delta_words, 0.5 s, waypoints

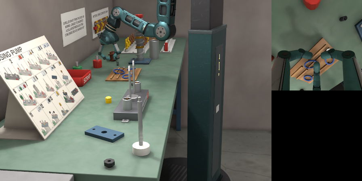R -132 409 1910, 12 99 9, 98 -13 13, 26, tips 0 -22 136, 18 10 136, -18 11 137. Base. Camera 477, -1 29 96, 100 3 0

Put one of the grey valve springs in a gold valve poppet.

R right 14 down 19 away 142 tipnear 4 cw 17 tipleft 7 close 1t500500500i500500500m499500500 B500500500
